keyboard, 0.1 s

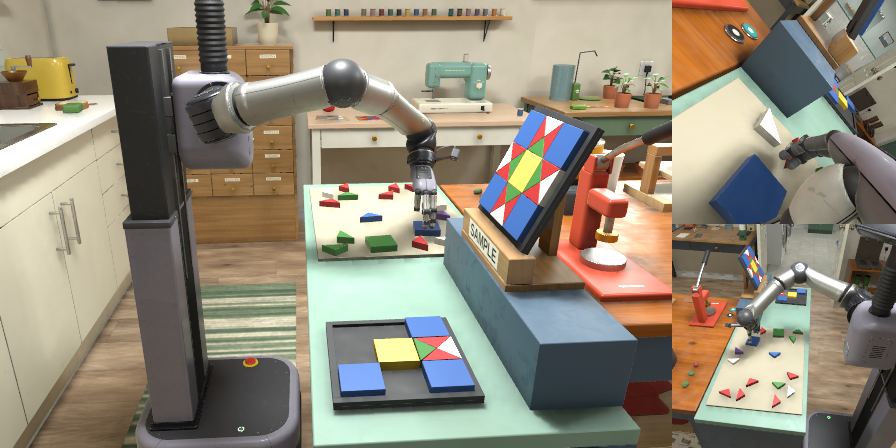R 204 423 1148, 0 100 0, -4 0 -100, 71, tips 13 -2 105, 20 81 105, 5 81 105, -8 34 55. Base. Camera 1269, 0 36 93, 100 0 0

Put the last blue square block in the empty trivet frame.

-
